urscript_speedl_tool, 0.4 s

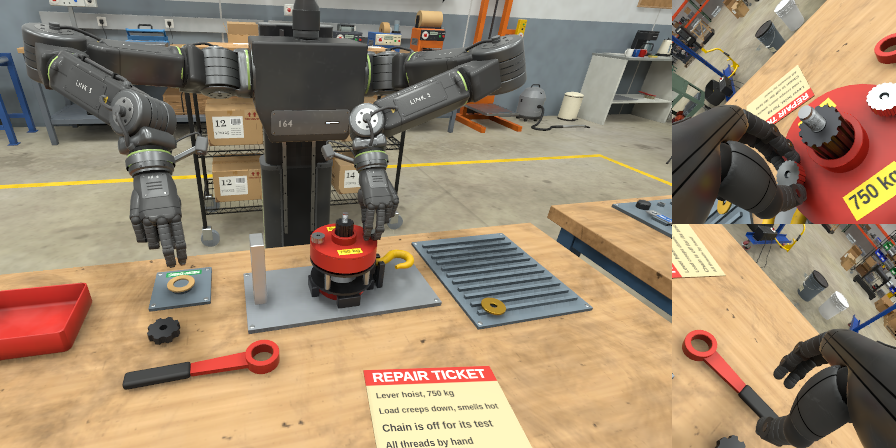R -228 330 493, 0 100 -1, 39 -1 -92, 36, tips 13 15 105, 20 64 105, 5 64 106, -9 34 56, -18 33 50. L 79 371 644, 0 100 0, -25 0 97, 17, tips 12 -23 104, 21 -52 106, 6 -54 105, -8 -35 48, -18 -35 43. Base. Camera 508, 2 49 87, 100 -4 0

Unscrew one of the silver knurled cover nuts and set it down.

speedl(in_tool([-0.002, -0.010, -0.014, 0.01, -0.01, -0.02]), a=5) # right
rq_move(139) # right
set_thumb([0.000, 0.000, 0.000]) # right
set_index([0.000, 0.000, 0.000]) # right
set_middle([0.000, 0.000, 0.000]) # right
set_ring([0.000, 0.000, 0.000]) # right
set_little([0.000, 0.000, 0.000]) # right
speedl(in_tool([0.000, 0.000, 0.000, 0.00, 0.00, 0.00]), a=5) # left
rq_move(248) # left
set_thumb([0.003, -0.001, 0.001]) # left
set_index([0.000, 0.000, 0.000]) # left
set_middle([0.000, 0.000, 0.000]) # left
set_ring([0.000, -0.002, -0.003]) # left
set_little([0.000, 0.000, 0.000]) # left
set_base([0.000, 0.000, 0.000])
